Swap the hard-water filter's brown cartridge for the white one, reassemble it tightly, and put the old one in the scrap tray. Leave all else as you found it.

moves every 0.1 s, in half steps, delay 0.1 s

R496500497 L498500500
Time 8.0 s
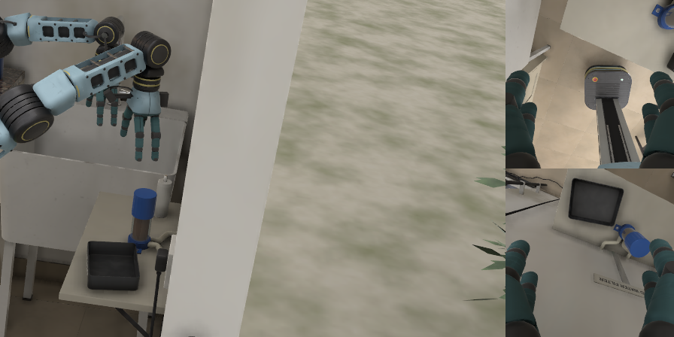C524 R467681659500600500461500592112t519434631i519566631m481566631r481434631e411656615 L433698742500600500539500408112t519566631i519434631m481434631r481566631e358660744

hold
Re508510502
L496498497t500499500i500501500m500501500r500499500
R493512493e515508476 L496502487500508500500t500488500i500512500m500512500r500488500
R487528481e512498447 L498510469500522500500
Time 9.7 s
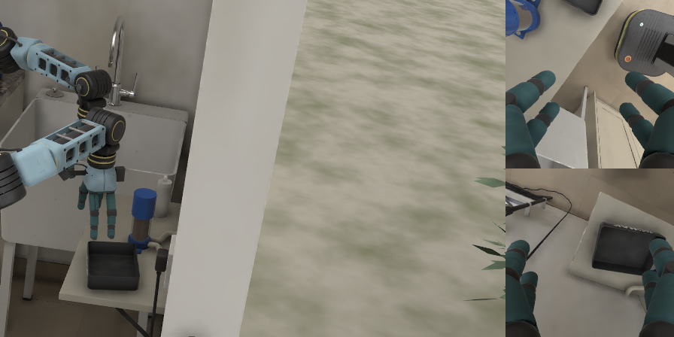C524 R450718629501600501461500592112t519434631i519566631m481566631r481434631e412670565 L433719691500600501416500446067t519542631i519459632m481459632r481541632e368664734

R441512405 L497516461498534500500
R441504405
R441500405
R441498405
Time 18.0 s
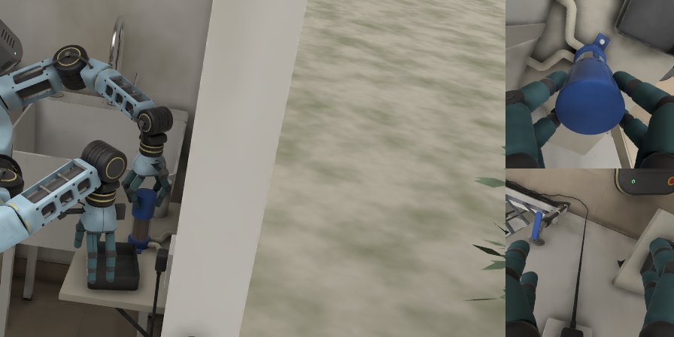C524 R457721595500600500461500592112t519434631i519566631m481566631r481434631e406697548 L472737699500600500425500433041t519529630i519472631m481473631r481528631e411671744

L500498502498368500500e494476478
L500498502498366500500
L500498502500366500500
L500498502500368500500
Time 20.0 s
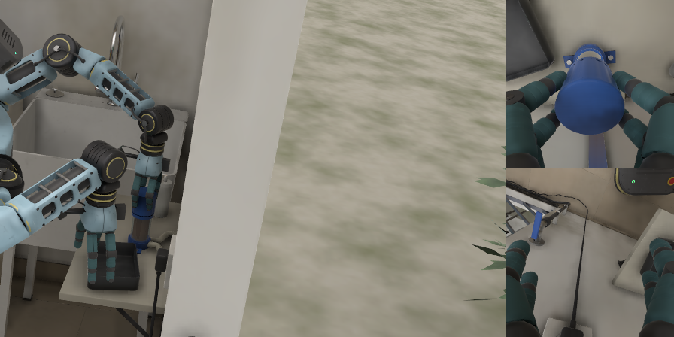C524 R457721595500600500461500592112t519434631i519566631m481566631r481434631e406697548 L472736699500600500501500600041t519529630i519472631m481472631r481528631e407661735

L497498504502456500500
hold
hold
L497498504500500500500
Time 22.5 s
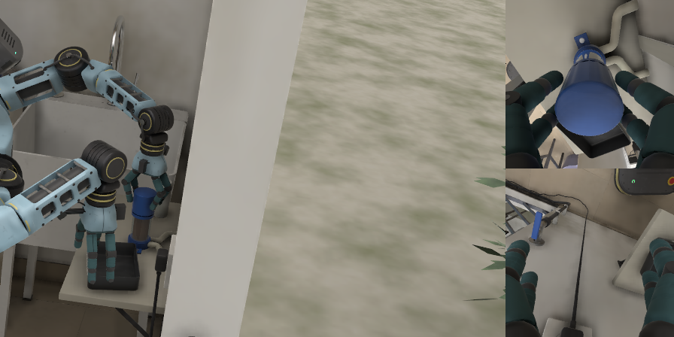C524 R457721595500600500461500592112t519434631i519566631m481566631r481434631e405697548 L472736699500600501589501454049t519532630i519467631m481467631r481532631e412673746

L498498502498636500500
L496500501500636500500
L496500501500636498500
L498500502500634500500e505516505
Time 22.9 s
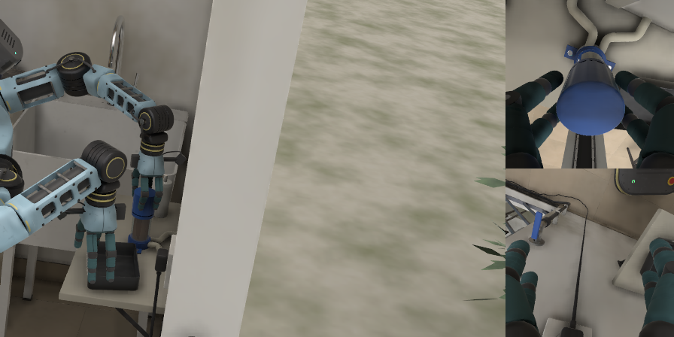C524 R457721595500600500461500592112t519434631i519566631m481566631r481434631e405697548 L472736699500600500526500403049t519532630i519467631m481468631r481533631e413677748

L498498502500634500500
L498498502500636500500
L496498501498636500500
L498500502498636500500
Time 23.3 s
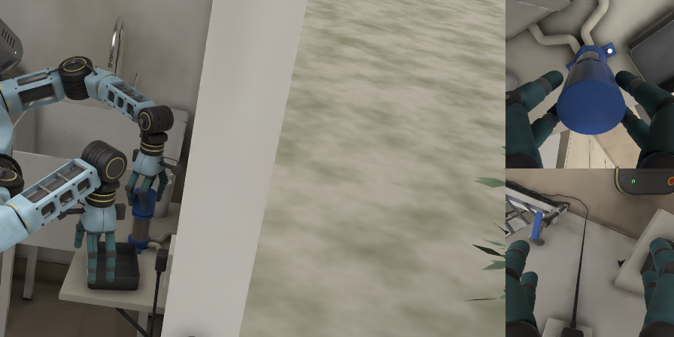C524 R457721595500600500461500592112t519434631i519566631m481566631r481434631e405697548 L472736699500600500437500422049t519532630i519467631m481468631r481533631e414681750

L498500502500628500500
L498500502500590500500
L498498502500546500500
Lt499500500
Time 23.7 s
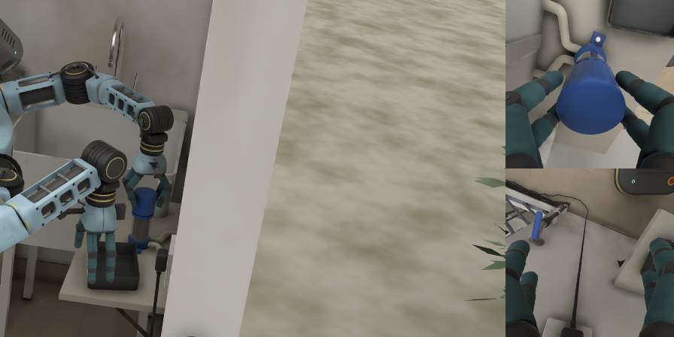C524 R457721595500600500461500592112t519434631i519566631m481566631r481434631e405697548 L472736699500600500405500469049t519532630i519467631m481468631r481533631e415684750

hold
hold
L498500502500498500500t499500501i500506500m500505500r500494500
L498500500500496500500i500511500r500490500
L498500502500492500500m500505500r500499500
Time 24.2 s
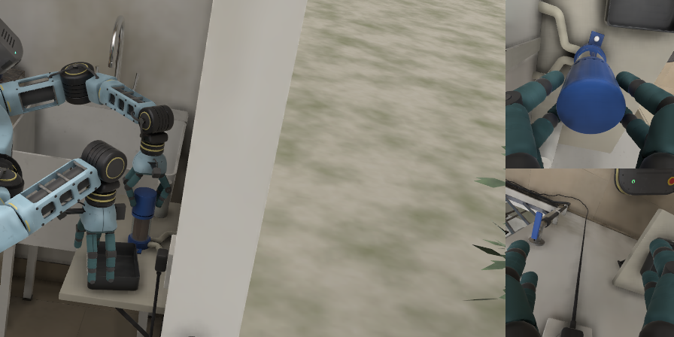C524 R457721595500600500461500592112t519434631i519566631m481566631r481434631e405697548 L472736699500600500404500471048t518533631i519469632m481470631r481531631e415684750

L498500502500488500500t500497499i500503499m500504499r500496499
L496500501500478500500t501490498i500511497m500513497r500486497
L496498499500462498500t501484497i500520494m500521494r500476494e496490497
L496498499500428498500t500484496i500523492m500523493r500475492
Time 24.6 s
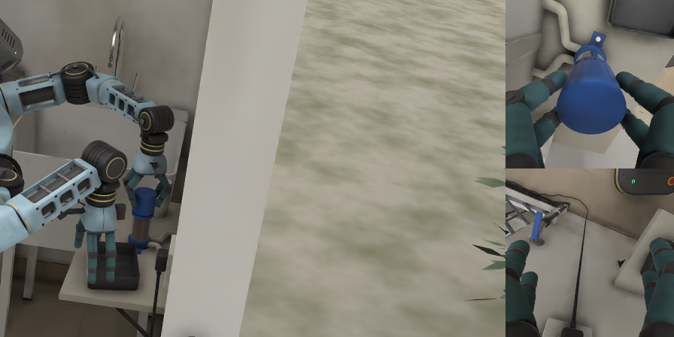C524 R457721595500600500461500592112t519434631i519566631m481566631r481434631e405697548 L472736699500600500407499462044t519532631i519471631m481472631r481530631e415684750

L498498500500394500500
L498498500500372500500
L500498500500366500500i500524493r500477493e496480491
L500498502500364498500
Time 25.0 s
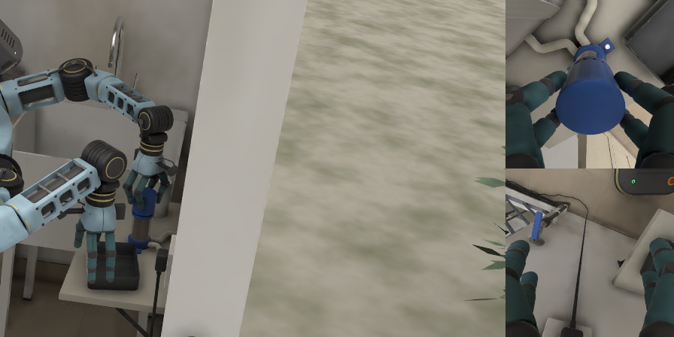C524 R457721595500600500461500592112t519434631i519566631m481566631r481434631e405697548 L472736699500600500457500410043t519530630i519471631m481472631r481529631e414680749

L500496502500364500500
L500498502500364500500
L500498502500364500500
L500498502500364498500e492474488
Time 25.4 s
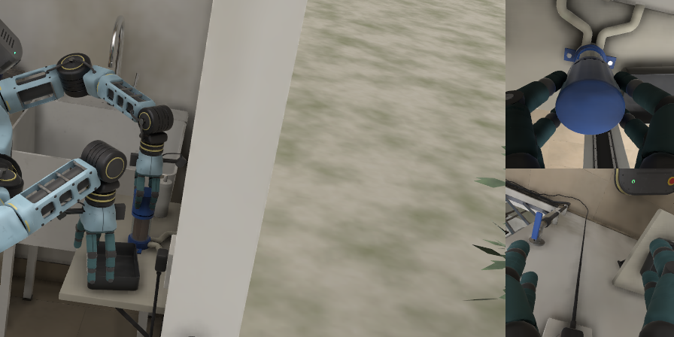C524 R457721595500600500461500592112t519434631i519566631m481566631r481434631e405697548 L472736699499600500538500407043t519530630i519471631m481472631r481529631e413677748

L500496502500362498500
L500496502500362498500
L499498504500364500500
L499498504500364500500
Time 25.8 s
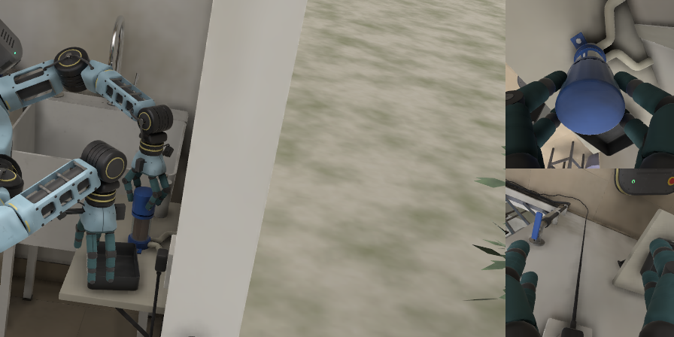C524 R457721595500600500461500592112t519434631i519566631m481566631r481434631e406697548 L472736699500600500594500467043t519530630i519471631m481472631r481529631e412673746

L499498504500364500500
L499496504500364500500e490472478
L499496504500364500500
L499498504502364500500
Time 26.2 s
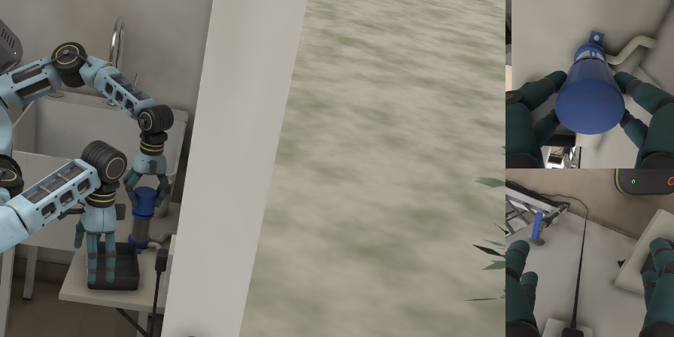C524 R457721595500600500461500592112t519434631i519566631m481566631r481434631e406697548 L472735699500600500593501538043t519530630i519471631m481472631r481529631e411670744

L497498504502364500500
L497498504500364500500
L497498504500364500500
L497498504500362500500
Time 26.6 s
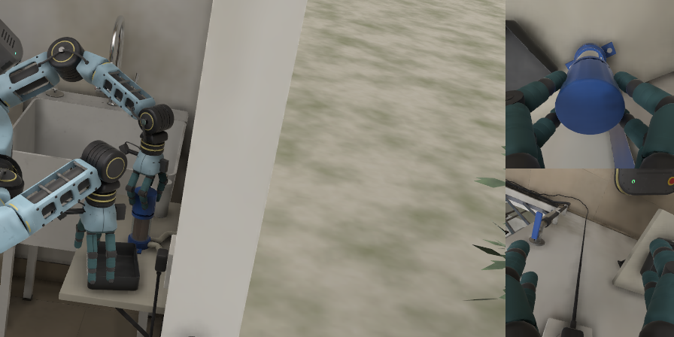C524 R457721595500600500461500592112t519434631i519566631m481566631r481434631e406697548 L472735699500600500534501594043t519530630i519471631m481472631r481529631e409665740

L497496504502370500500
L497498504500410500500
L495498503500456500500
L495498503500486500500
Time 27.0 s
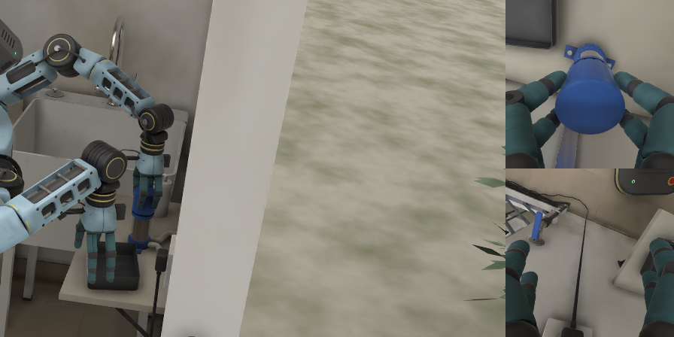C524 R457721595500600500461500592112t519434631i519566631m481566631r481434631e406697548 L472735699500600500466500594043t519530630i519471631m481472631r481529631e407662736

hold
hold
L495498503500504500500t500490498i500518495m500518495r500483495
L495498503500506500500t500497500i500506499m500506499r500494499
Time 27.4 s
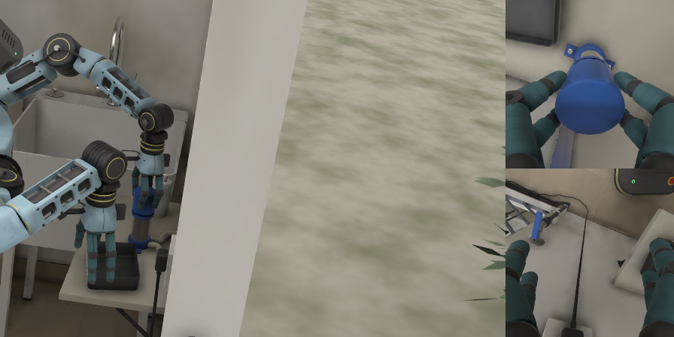C524 R457721595500600500461500592112t519434631i519566631m481566631r481434631e406697548 L472735699500600500463500593043t519530630i519471631m481472631r481529631e407661736

L496498501500508500500t500501500i500499500m500499500r500501500
L496498501500512500500t500503500i500497500m500497500r500503500
L496498501500524500500
L498498502500540500500
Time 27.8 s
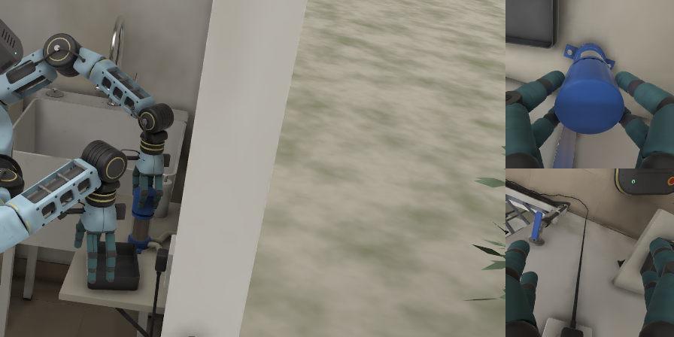C524 R457721595500600500461500592112t519434631i519566631m481566631r481434631e405697548 L472735699500600500470500595049t519533630i519467631m481468631r481531631e407662736

L498498502500574500500t500499500
L498500502500606500500t500499500e509516516
L498500502500626500500
L496500501500634500500
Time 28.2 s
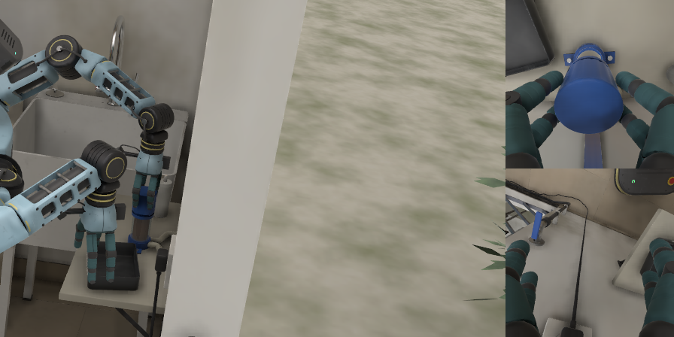C524 R457721595500600500461500592112t519434631i519566631m481566631r481434631e405697548 L472735699500600500516500599049t519532630i519467631m481468631r481532631e408663738

L496498501500636500500
L496500501500636500500
L498500502500636498500
L498500502500636498500
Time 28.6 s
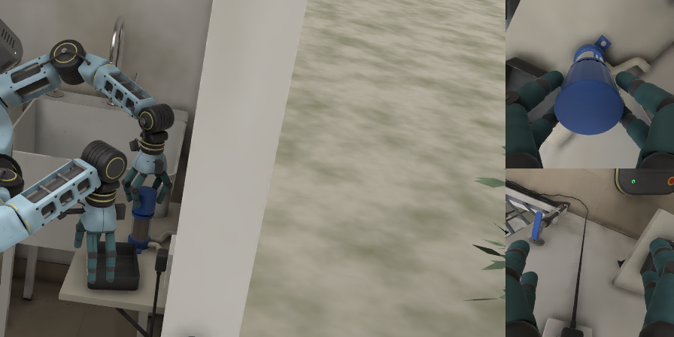C524 R457721595500600500461500592112t519434631i519566631m481566631r481434631e405697548 L472735699499600500589500546049t519532630i519467631m481468631r481532631e410669743

L498498502500636500500m500501500
L498498502500636500500e508520510
L498498502500636500500
L498498502500636500500
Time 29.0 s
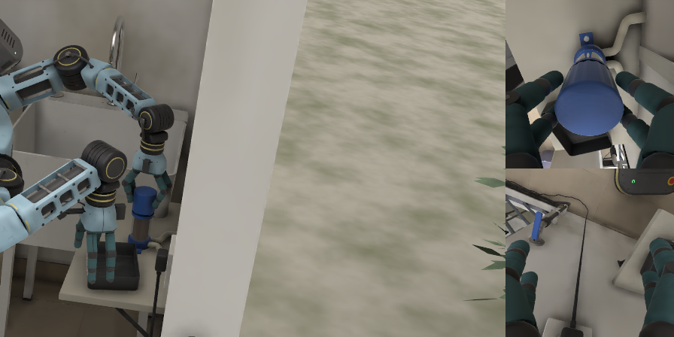C524 R457721595500600500461500592112t519434631i519566631m481566631r481434631e405697548 L472735699500600500597500474049t519532630i519467631m481468631r481532631e412672745

L498500502500636500500m500502500
L498500502500636500500m500501500
L498500502498636500500
L496500501500636500500
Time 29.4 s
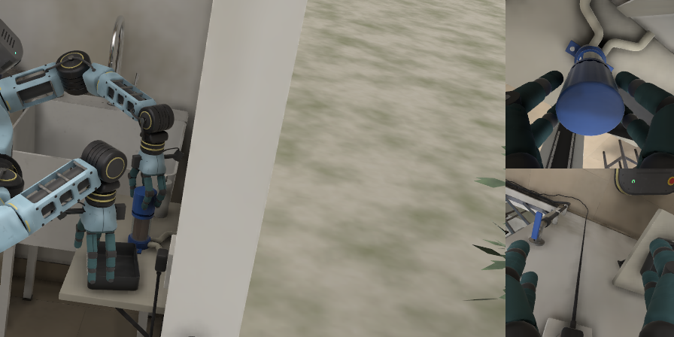C524 R457721595500600500461500592112t519434631i519566631m481566631r481434631e405697548 L472735699500600500536500407049t519532630i519467631m481468631r481533631e413677748

L496498501500636500500e505516505
L496500501500636500500
L498498502498636500500
L498500502498636500500
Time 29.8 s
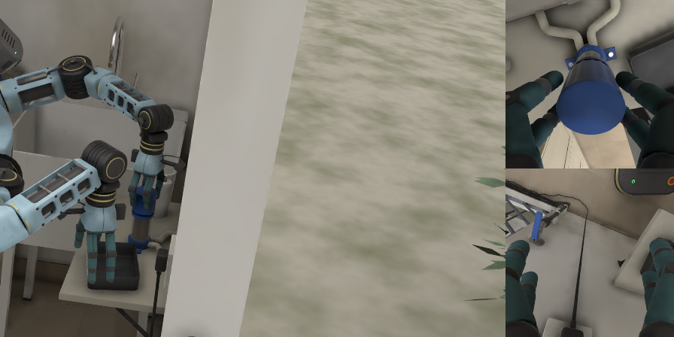C524 R457721595500600500461500592112t519434631i519566631m481566631r481434631e405697548 L472735699500600500464500407049t519532630i519467631m481468631r481533631e414679749

L498500502500636500500
L498500500500628500500
L498498502500590500500
hold
